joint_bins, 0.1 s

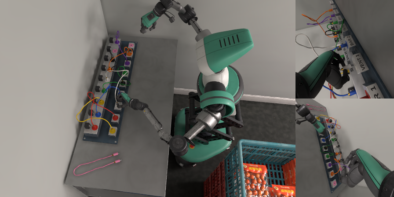R joints 122 56 -60 102 92 -100 7, 479 -229 382, 15 -21 -97, 81 58 0, 11, tips 17 28 106, 17 66 108, 7 44 74, -10 40 66, -21 39 59. L joints 84 51 -84 104 23 -29 -11, 668 119 75, 87 18 -45, -22 98 -3, 2, tips 18 -34 106, 18 -58 108, 7 -46 62, -10 -43 56, -22 -42 51. Torso joints 192. Base. Camera 368 874 1412, 6 -51 -86, -100 -8 -2

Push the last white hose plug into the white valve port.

128 128 128 128 128 128 128 30 128 128 128 128 128 128 128 128 128 128 128 128 128 128 128 127 127 128 127 127 129 128 0 128 128 128 128 128 128 128 128 128 128 128 128 128 128 128 128 128 128 128
